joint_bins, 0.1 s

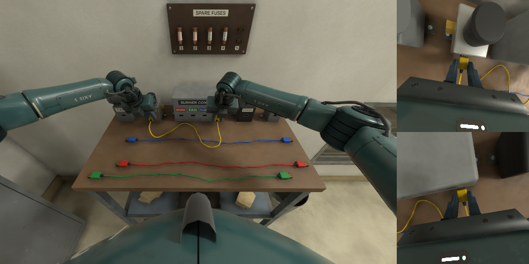R joints 75 21 -81 76 -120 74 -124, 609 -80 50, 38 6 -92, 1 -100 -6, 21. L joints 84 40 -94 80 -100 60 -139, 610 204 53, 35 -16 -92, -6 -99 15, 22. Torso joints 402. Base. Head 0 46. Camera 108 0 472, 70 0 -71, 0 -100 0

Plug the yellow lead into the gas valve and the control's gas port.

128 127 128 125 128 126 126 1 128 127 128 125 128 127 126 0 128 128 128 128 128 128
